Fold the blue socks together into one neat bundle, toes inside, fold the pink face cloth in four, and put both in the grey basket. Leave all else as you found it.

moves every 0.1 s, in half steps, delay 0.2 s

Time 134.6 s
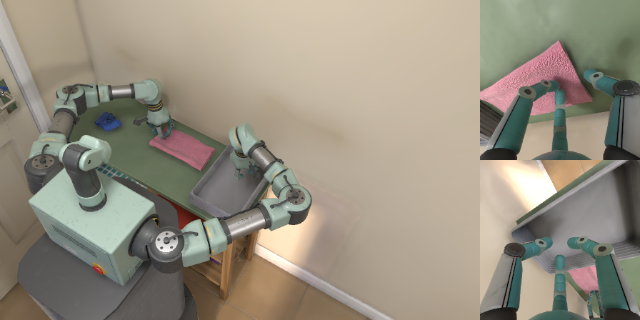C552 R525810482510598517401510503028t500478647i519511646m481511646e554752410 L445838544516598490416519550030t500551647i509495647m492495647e371770521

hold
Lt500501501
Lt500502501
Lt500496500i496502500m504502500
L502502497t500495500i496503500m504503500
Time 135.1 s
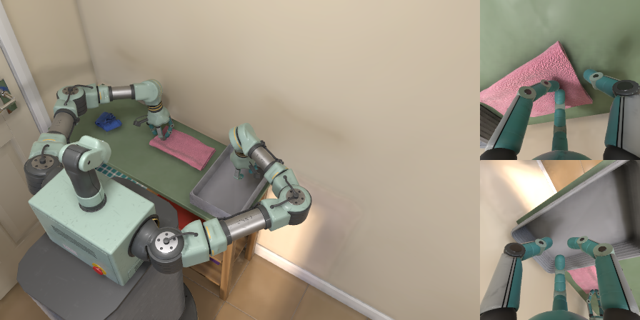C552 R525809482510598517401510503028t500478647i519511646m481511646e554752410 L444838544516598491415518550030t500550647i509495647m492495647e371771521

Li496503500m505503500
L503502495t500495500i495503499m505503499
Lt500495500i494503499m506503499
Lt500495500i493503499m506503499
L500502496t500495500
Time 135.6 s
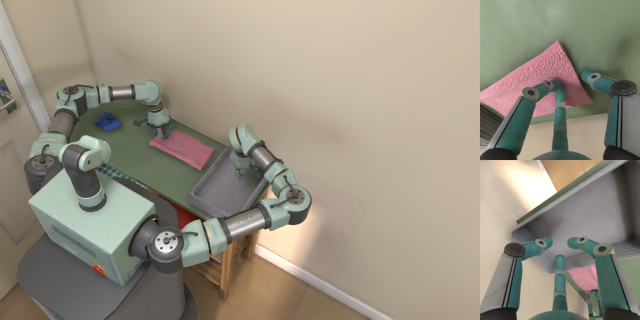C552 R525810482510598517401510503028t500478647i519511646m481511646e554752410 L445839544516598491415518550023t500546647i507497648m494497648e371771521

Lt500495500
L499504497t500495500
Lt500495500
Lt500495500
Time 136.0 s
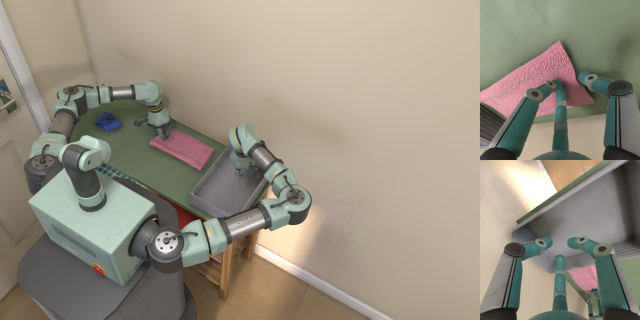C552 R525810482510598517401510503028t500478647i519511646m481511646e554752410 L445839544516598491416519550019t500541647i506499649m494499649e371771521

L498504496t500495500
Lt500495500
L498504496t500495500
L499506497t500495500
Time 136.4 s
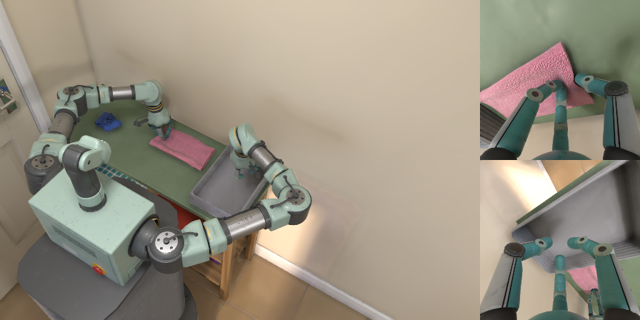C552 R525810482510598517401510503028t500478647i519511646m481511646e554752410 L445839544517598490416519550015t500535647i506499649m494499649e371771521

Lt500495500
Lt500495500
L498506496t500494500
Lt500494500
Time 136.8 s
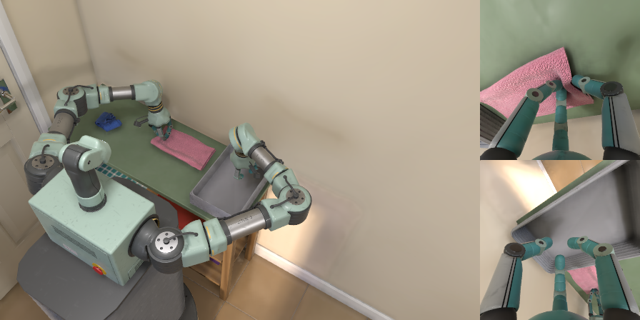C552 R525810482510598517401510503028t500478647i519511646m481511646e554752410 L445839544517598490416519550011t500530647i506499649m494499649e371771521

Lt500494500
Lt500494500
Lt500493499
Lt500493499
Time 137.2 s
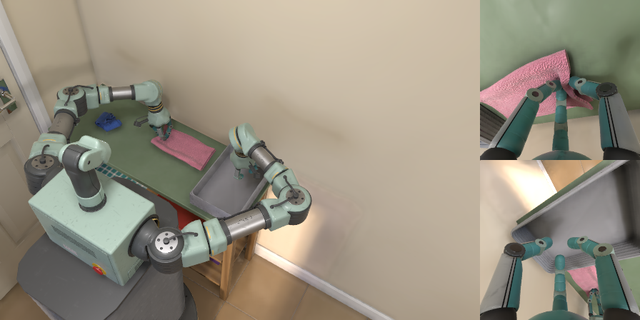C552 R525810482510598517401510503028t500478647i519511646m481511646e554752410 L445839544517598491416519550007t500524647i506499649m494499649e371771521

Lt500496499i493502497m507502497
Lt500492497i488505493m513505493
Rt500505500i504502500m503498501 Lt500488495i483508489m518508489
Rt500504501i505503501 Lt500486494i480509487m520510487
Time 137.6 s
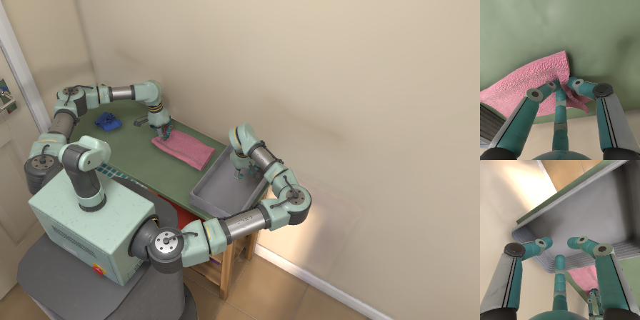C552 R525810482510598517401510503028t500478647i519511646m481511646e554752410 L445839544517598491416519550006t500522648i506499649m494499649e371771521

Rt500504501i505503501 L499506497
Rt500504501i506503501m503498500
Rt500505500i505503500m503498500
Rt500506499i505503500m503498500
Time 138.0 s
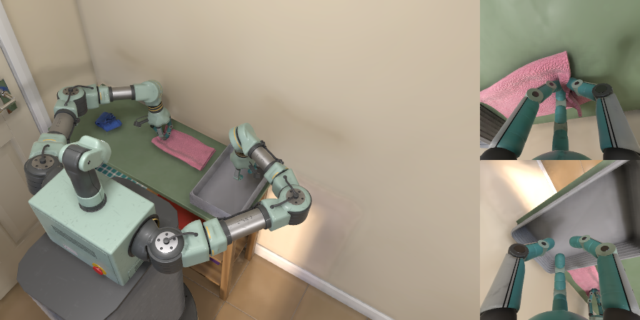C552 R525810482510598517401510503027t500481647i523514647m483509647e554752410 L445839544517598491416519550004t500520647i505500648m494499649e371771521

Rt500506499i505503501m503498501
Ri506503500m503498500
Ri506503501m504498500
Ri505503500m504498499
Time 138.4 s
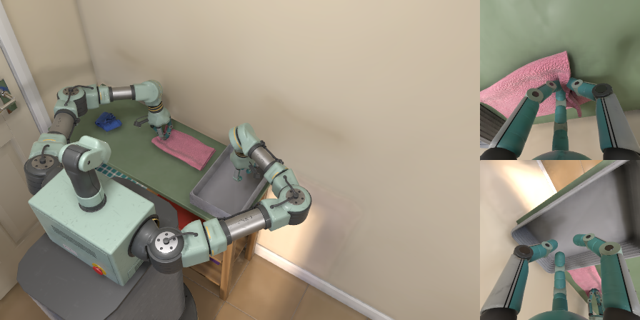C552 R525809482510598517401510503024t500488647i528517647m486508647e554752410 L445839544517598490416519550004t500520647i505500648m495499649e371771521

Ri505503500
Ri505503500m502499499
Ri505503500
Ri505503500
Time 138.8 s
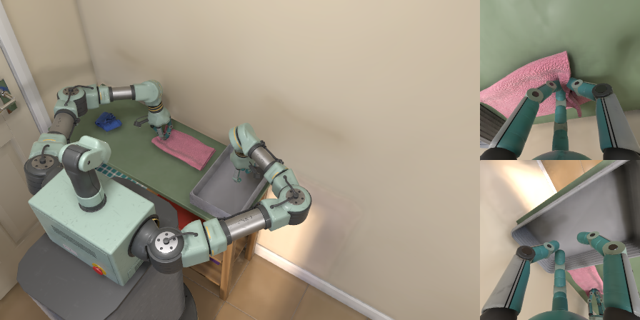C552 R525810482510598517401510503025t500490647i535520648m490505647e554752410 L445839544517598490416519550004t500520647i505500648m495499649e371771521

Ri505502499
Ri504502499
Ri504502499
R499498502i504502499
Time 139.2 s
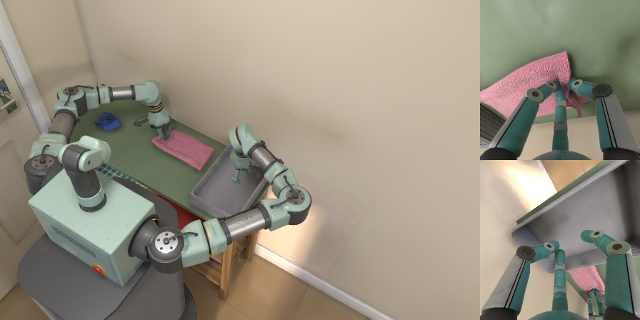C552 R525810482510598517401510503028t500490647i540523648m491505647e554752410 L445839544517598490416519550004t500520647i505500648m495499649e371771521

hold
Ri502501500
hold
hold
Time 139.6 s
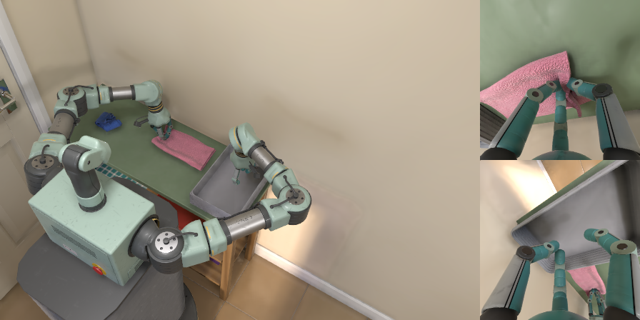C552 R525810482510598517401510503032t500490647i544525647m491505647e553752410 L445839544517598490416519550004t500520647i505500648m495499649e371771521

L500494496
L506480494
L517460487
L531440478
L545426470
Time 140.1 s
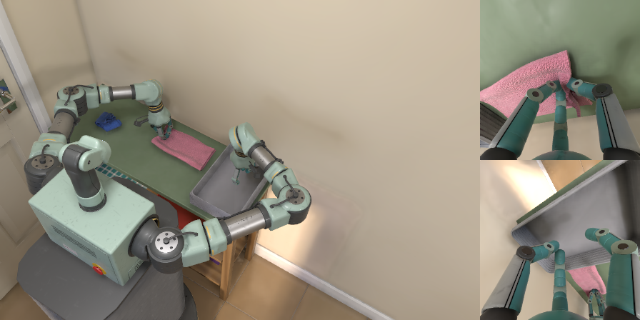C552 R525810482510598517400510503032t500490647i546526647m491505647e553752411 L445838544517598490416519550003t500520647i505500648m494499649e371771521

L556420463
L569424457501500503500
L580436449
L587460444
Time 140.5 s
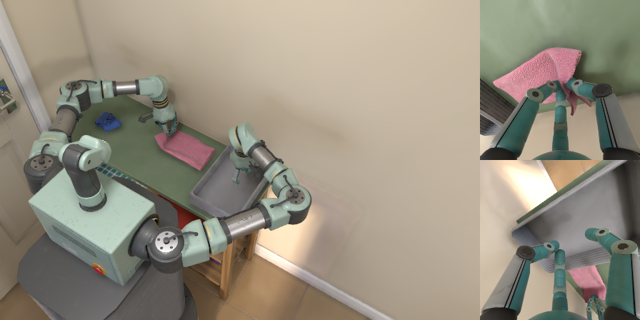C552 R525810482510598517401510503032t500490647i546526647m491505647e554752410 L452827540517598490416519550003t500519647i505500648m494499649e375765522

L594484441
L591510442
L587530444
L577544450
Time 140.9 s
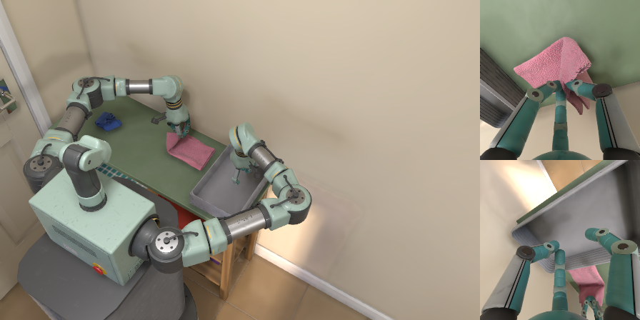C552 R525810482510598517401510503032t500490647i546526647m491505647e553752410 L466821531515598491415518550003t500519647i505500648m494499649e387760521

L567548456
L553544464502500501500
L542538471e549518482
L532530477e541516484
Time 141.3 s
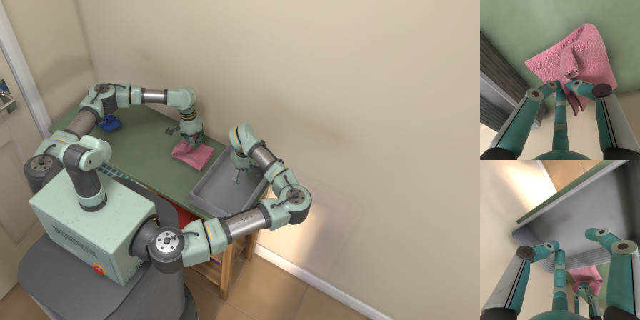C552 R525810482510598517400510503032t500490647i546526647m491505647e553752410 L479828524515598491415518550003t500519647i505500648m494499649e399764519

L524526482
L517518487
hold
hold
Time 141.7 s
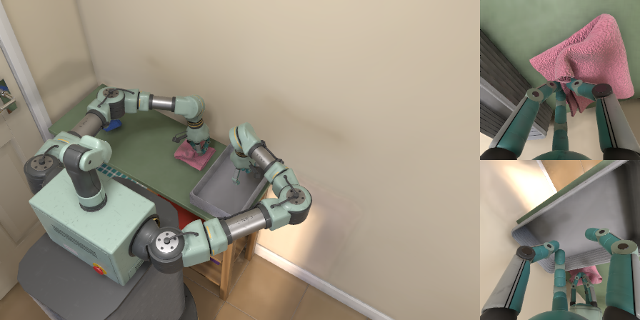C552 R525810482510598517400510503032t500490647i546526647m491505647e553752410 L485834520514599491415517550003t500519647i505500648m494499649e406766517

hold
hold
hold
L496496500
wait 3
Lt500504499i500497499m501499499
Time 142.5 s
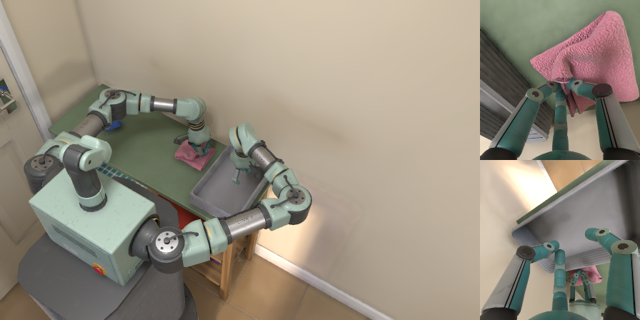C552 R525810482510598517400510503032t500490647i546526647m491505647e554752410 L485835520514599491415517550003t500519647i505500648m494499649e407768516

Li502496500m498497500
Lt500505499m498497500
Lt500506500i502497500m498497500
Li503497500m497498500
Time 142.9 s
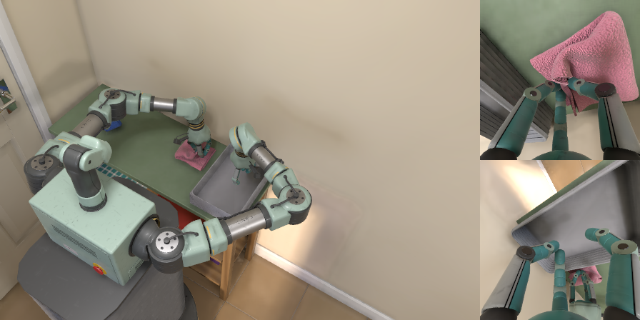C552 R525810482510598517400510503032t500490647i546526647m491505647e554752410 L485835520515599491415517550009t500523646i507498648m493497649e407768516

Lm497498500
Li503498500m497498500
Li503498500m497498500
Li503498500m497498500
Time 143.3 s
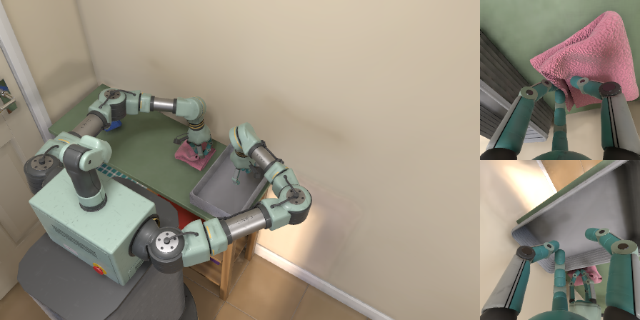C552 R525810482510598517400510503032t500490647i546526647m491505647e554752410 L485835520515599491415517550017t500528646i509495648m490494649e407768516

Li503498500m497498500
Li503498500m497498500
Li503498500m497498500
Li503498500m497498500
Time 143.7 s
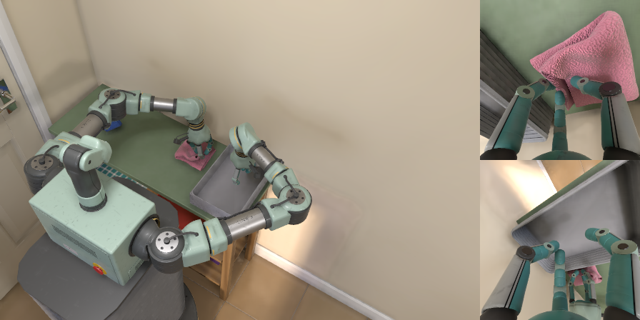C552 R525810482510598517400510503032t500490647i546526647m491505647e554752410 L485835520515599491415517550022t500528646i512493648m487492649e407768516

Li503498500m497498500
L503496495i510494498m491495497
L513496489t500509500i517491498m484491497
L523490483t500517500i522487499m478488498
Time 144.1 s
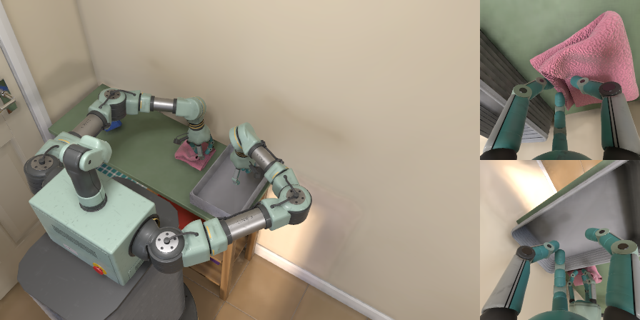C552 R525810482510598517400510503032t500490647i546526647m491505647e554752410 L485835520515599491415517550027t500528646i516491648m483490649e407768516

L530482480t500524500i525486500m475486500
R496498500 L523464483t500525500i523487500m477487500
R493498500 L505444491502502501500t500517500
R488496505 L471434506504504505500
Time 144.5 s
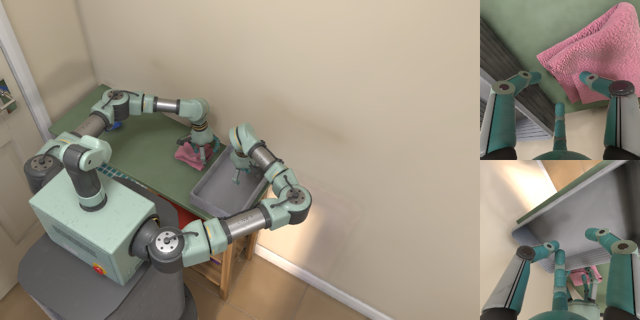C552 R525810482510598517400510503032t500490647i546526647m491505647e554752410 L489833518514599491415517550076t500547647i539477647m460477647e410767515

R481496510 L429436526507506508500
R475496516 L394446543507508511500
R470496520 L375452553508508514500m499499500
R466498522 L369456556508508514500
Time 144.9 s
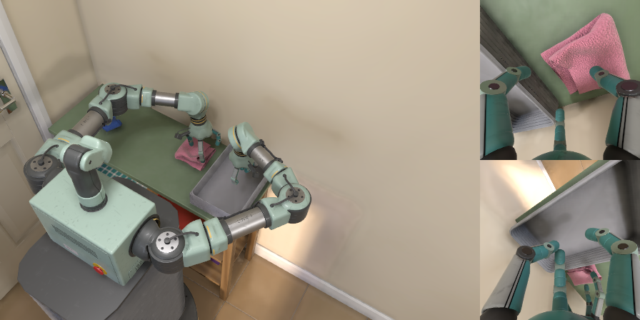C552 R524810483510598517400509503032t500490647i546526647m491505647e553752412 L485824519512599493416513552102t500560647i551471647m449471647e409761516

R463500525 L367460555510508515500
R456500528 L366464557508508514500
R448502535 L364472556506508510500
R439502541 L363478557503504506500
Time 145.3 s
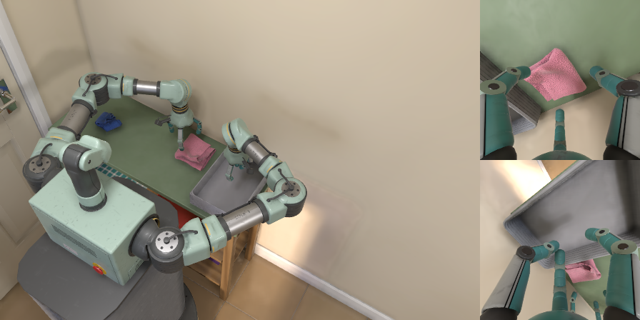C552 R519810487510598517401510503032t500490647i546526647m491505647e551752416 L464818528504600498418505557103t500560647i551471647m448470647e393755521

R432506546503498499500 L362486555
R427506550 L360492555501500503500
R421508554504498498500 L361494554
R419508557504498498500 L361496554
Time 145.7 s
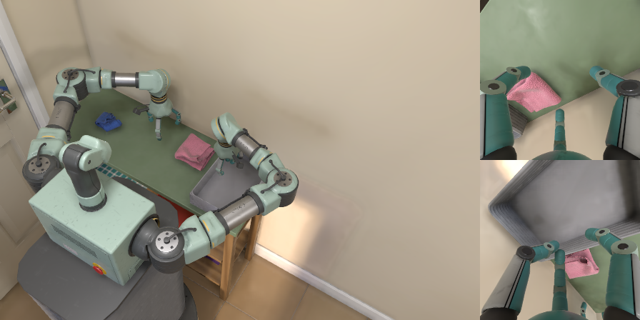C552 R510811493510598517401510502032t500490647i546526647m491505647e546752425 L443815537501600500419501559103t500560647i551471647m448470647e376752522

R416508558504498498500 L361498554
R419510557 L362498555
R420510555505498499500 L362500555
R423514553 L369502552
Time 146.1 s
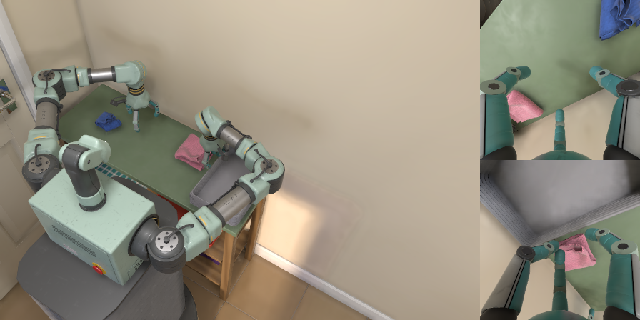C552 R497812503511598518401511501032t500490647i546526647m491505647e537753436 L421814546500600500419501559103t500560647i551471647m448470647e357753520

R428518549 L376506547
R435526545503498499500 L391512541
R438538543 L403522536
R443548539 L415530532
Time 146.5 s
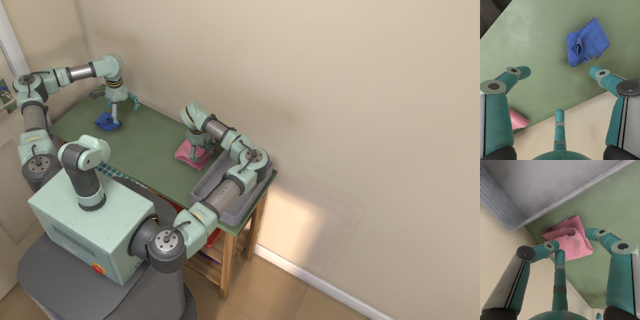C552 R485815512512597520401512501032t500490647i546526647m491505647e527755446 L400815555500600500419501559103t500560647i551471647m448470647e342755516

R450554536 L424536528
R463546525 L440530521
R479528513 L463518513
R491512504
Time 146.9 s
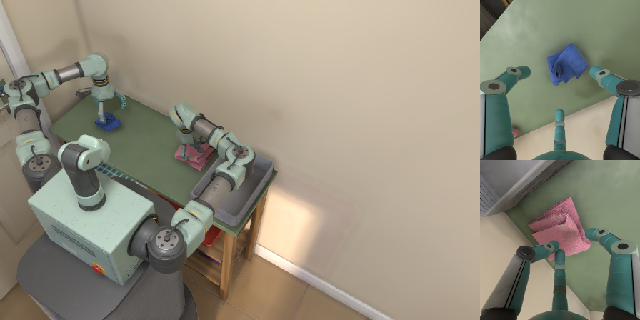C552 R476823518512597521401512500032t500490647i546526647m491505647e517760453 L386821560500600499419500559103t500560647i551471647m448470647e335758512

hold
hold
hold
hold
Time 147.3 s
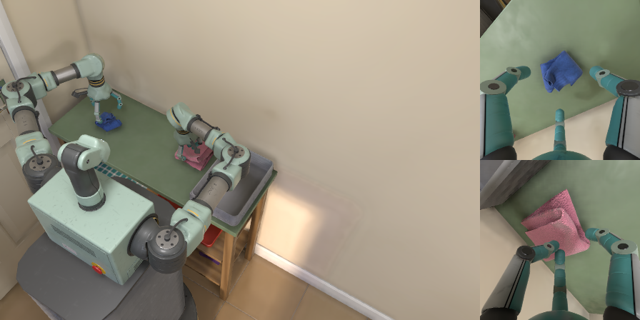C552 R474826520512597521401512500032t500490647i546526647m491505647e514763455 L383822562500600500419500559103t500560647i551471647m448470647e333759511

hold
R500496496 L502498497
L505496496
R503496495
L503496495
hold
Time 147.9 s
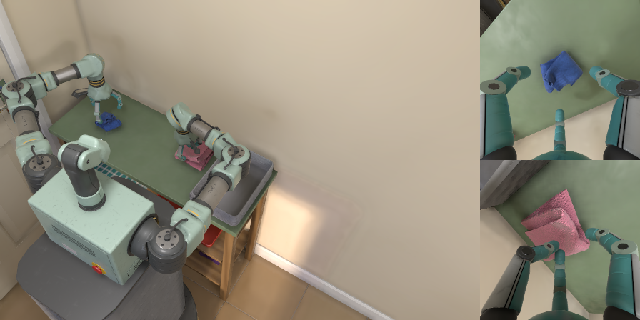C552 R474825520512597521401512500032t500490647i546526647m491505647e514763455 L383823562500600500419500559103t500560647i551471647m448470647e333759511

hold
hold
R497512498 L501522498
R495526501 L502546497
R492538502 L502564497
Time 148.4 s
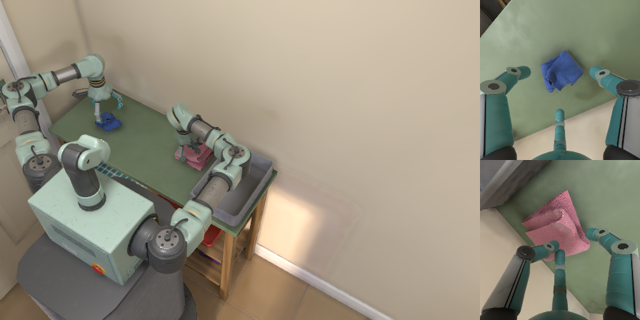C552 R474825519512597521401512500032t500490647i546526647m491505647e514763454 L383823562500600500419500559103t500560647i551471647m448470647e333759511

R494540503 L502566497
R496538500 L502556497
R497536498 L500546496
R499534497 L500536496503502499500
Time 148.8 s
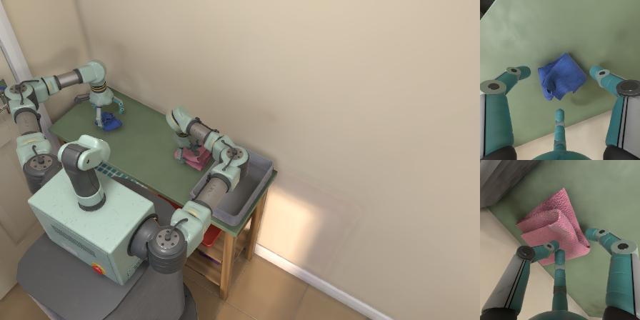C552 R473830520512597521401512500032t500490647i546526647m491505647e512766455 L383831562500600499419500559103t500560647i551471647m448470647e334763511

R499532497 L499530497e508512502
R501522498 L499522497e510506506
R499512497 L501510498500500500500e512500507
Le510500506
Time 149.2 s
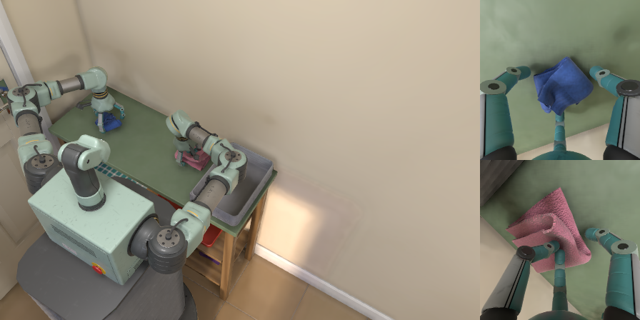C552 R473836520512597521401512500032t500490647i546526647m491505647e511770455 L383838561500600500419500559103t500560647i551471647m448470647e334766511

hold
hold
hold
R501502498t500505500i495498500m504498500 Lt500493500i495503500m505503500
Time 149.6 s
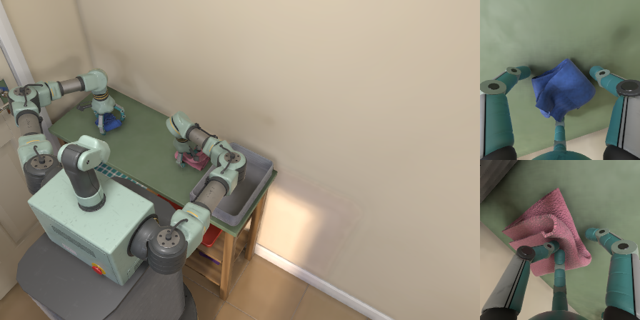C552 R472838520511597521401512500032t500490647i546526646m491505646e511771455 L383840562500600500419500559103t500560647i551471647m448470647e335766512

R503502499 Lt500487500i490506500m510506500
Rt500506500m504498500 Li490506500m510506500
Rt500506499i496498500m505497499 Li490506500m510506500
Rt500506499i496497500m505497499 Lt500497500i490506500m510506500
R502502497i496497500m506496499 Lt500494500i490506500m510506500
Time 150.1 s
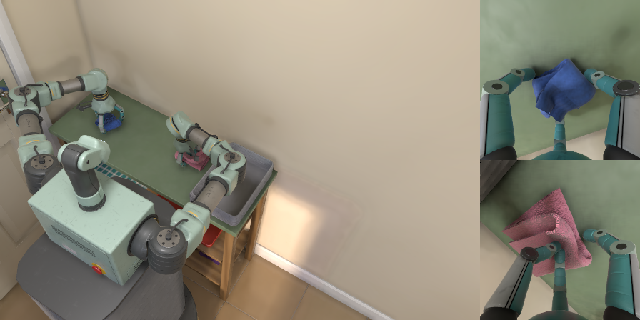C552 R472838521511597521401512500025t500494647i542524646m493504647e511771455 L383840562500600500419500559084t500549647i544475647m456474647e335766512

Ri496497500 Lt500489500i489506500m510506500
Ri496498500 Lt500488500i495502500m505503500
Ri496498500 Lt500490500i495503500m505503500
Ri496498500 Lt500495500m504502500
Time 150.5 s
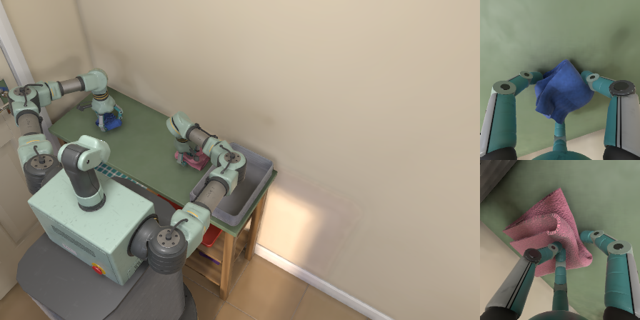C552 R473838521512597521401512500021t500495648i538521646m494505649e511771455 L383840561500600500419500559063t500542647i533481647m466481647e335766512

R502504497i496498500 Lt500498499i495503499m505503499
Ri496498500 Lt500493498i489506497m510506497
Ri496498500 Lt500489497i485509495m514508495
Ri496498500 Li488507496
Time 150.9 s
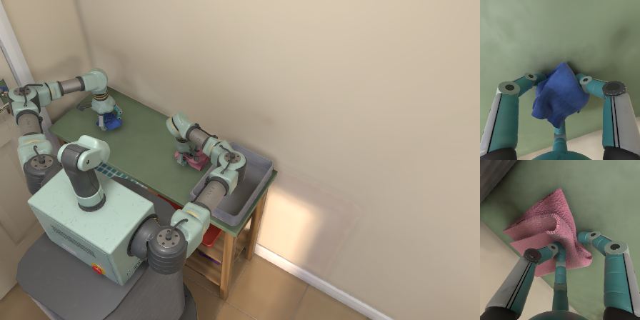C552 R473838521512597521401512500018t500495648i534519647m494505649e511771455 L383840562500600500419500559050t500533647i528484647m471484647e335766512

R502506497i496498500 Lt500495499i494503498m506503498
Ri496497500 Lt500499501i499500501m501501501
Ri496497500 Lt500501501i502499502m499499502
Ri496497500 Lt500501501i502498502m498499502
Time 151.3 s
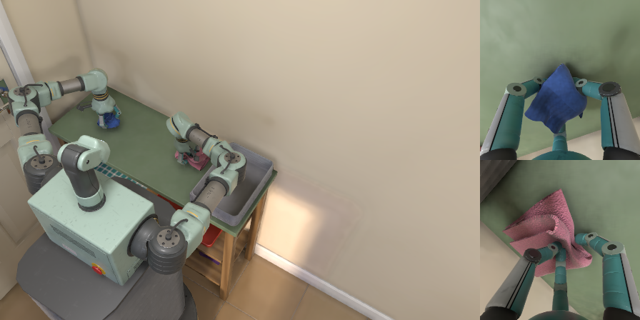C552 R473838521512597521401512500015t500495648i530517647m494505649e511771455 L383840561500600500419500559025t500524644i516491643m483490643e335766512

Ri495498500
Ri495498500 Li501499501
R502506497i495498500 Lt500501501i501499501m499499501
Ri495497499 Li502499501
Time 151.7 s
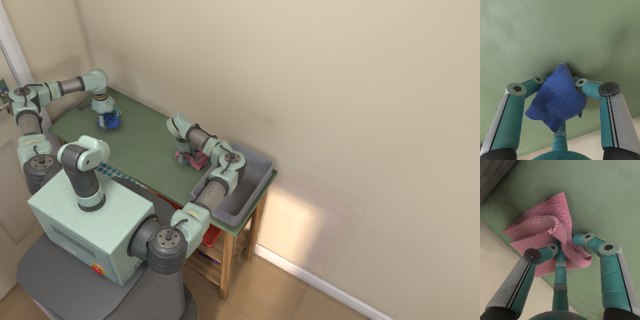C552 R473838521512597521401512500013t500495648i527515647m494505649e511772455 L383840561500600500419500559029t500525645i518490645m480489645e335766512

Ri495497499
Ri495497499
Ri495497500
hold
Ri495497500
Ri495497499
Ri497498499
